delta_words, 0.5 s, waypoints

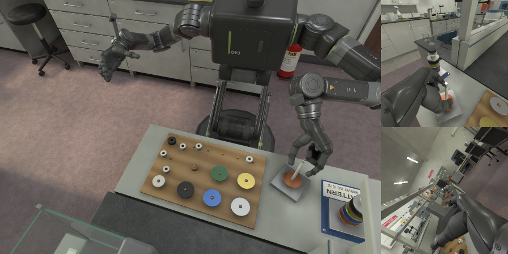R -251 469 643, 64 -15 -75, -76 -2 -65, 96, tips 15 -12 123, 21 106 124, 4 106 125, -13 107 122, -28 104 102. L 278 604 322, -39 83 -41, -71 2 71, 22, tips 15 -20 124, 15 -72 125, 6 -43 73, -10 -40 65, -22 -39 59. Base. Camera 1513, -4 78 62, 100 5 0

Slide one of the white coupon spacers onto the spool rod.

R right 0 L left 40 up 65 away 38 cw 5 tipright 1 close 2t500498500i500503500m500500501r500500501l501500501 B500500500
